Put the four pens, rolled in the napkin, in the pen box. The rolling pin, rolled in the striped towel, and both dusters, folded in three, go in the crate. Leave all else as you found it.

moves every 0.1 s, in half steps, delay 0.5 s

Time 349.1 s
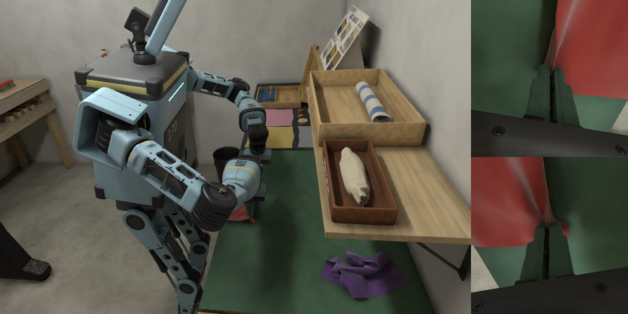C530 R499692475498600500599502483003e473619405 L509693536497600500402497517003e491618607

R556506489 L556504489
R558506490 L558504488
R556506489 L559504489
R556504489 L556506489
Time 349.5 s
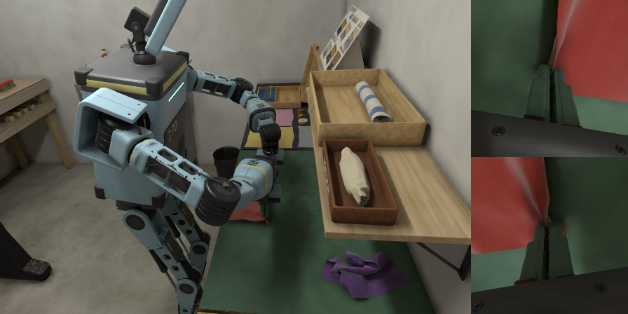C530 R512692473499600500599501483003e475618408 L523694533499600500402499517003e495617601

R548504491 L548506491
R535506494 L533506493
R520510496 L519508497
R507512499 L507512499
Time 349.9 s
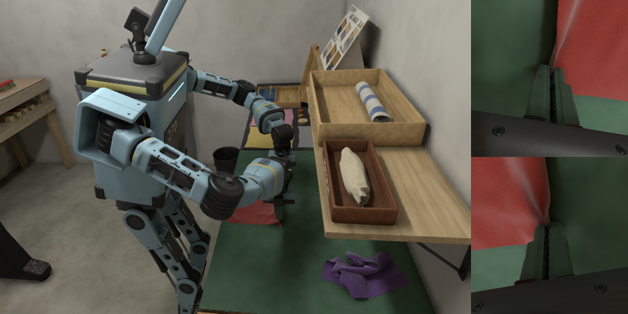C530 R524694471500600500599500483003e478618413 L535695531499600500402500517003e497617594

R500514500 L500514500
R500512500 L500512500
R500510500 L500510500
hold
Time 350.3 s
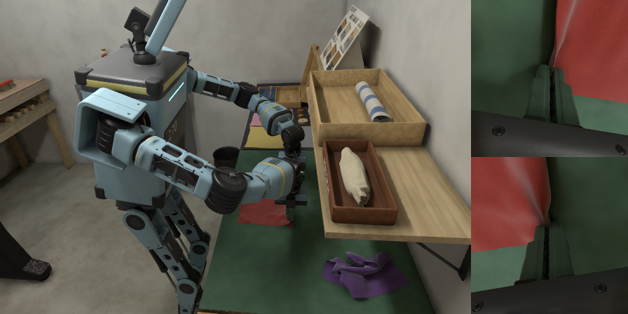C530 R532695469500600500599500483003e479618417 L543697530500600500402500517003e499617588

hold
hold
R502496499 L498504504
R500484500 L497492505
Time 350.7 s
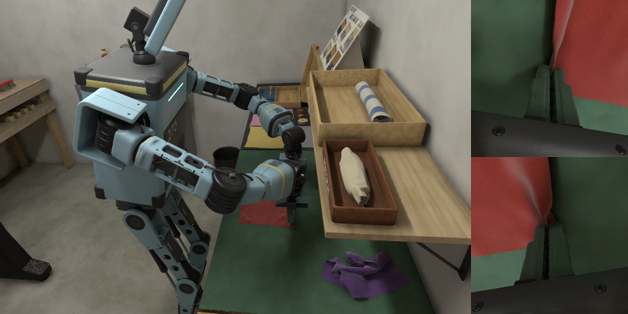C530 R532698469500600500599500483003e479619418 L543698529500600500402500517003e499618587

R498470501e504480486 L497476505
R498458501 L497462503
R497456500 L496456501
R496464501 L496464501e506478513
R498476501 L500474500
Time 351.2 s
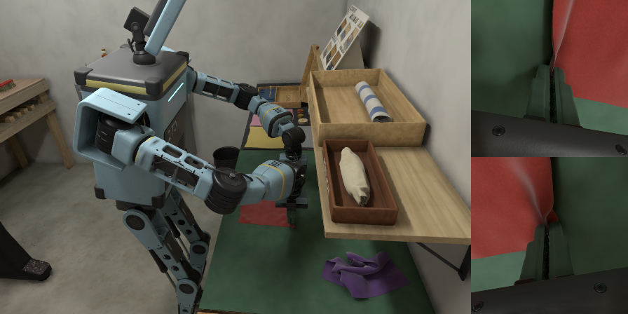C530 R532697469500600500599500483003e479619417 L543698529500600500402500517003e499618588

R506488498 L506488500
R513496497 L512496498
R516502497 L516502497
R514504498 L516504497
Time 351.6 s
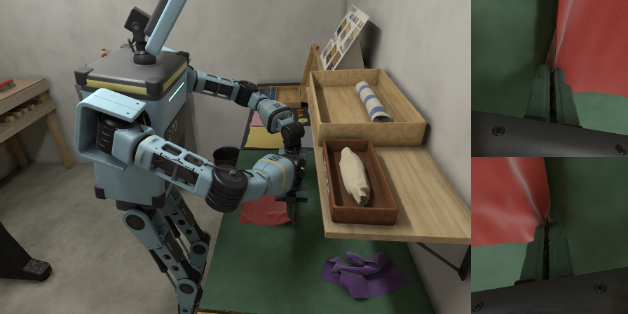C530 R531689469500600500599500483003e480614414 L542690530500600500402500517003e500614591

R510508499 L509508498
R501514502 L502514499
R496520501 L496520501
R493522501 L493522501
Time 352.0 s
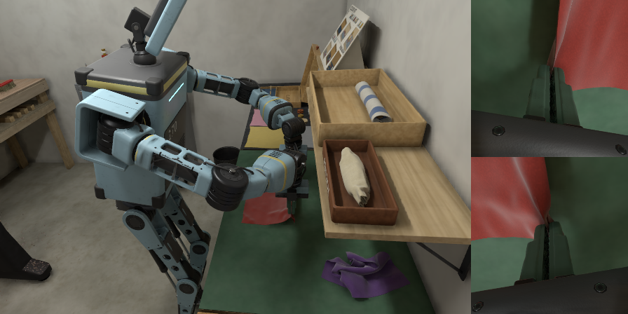C530 R533687469500600500599500483003e481613415 L544688530500600500402500517003e501613590

R490520501 L491520502
R488518502 L488518502
R484518503 L484518503
R481518503 L480520504
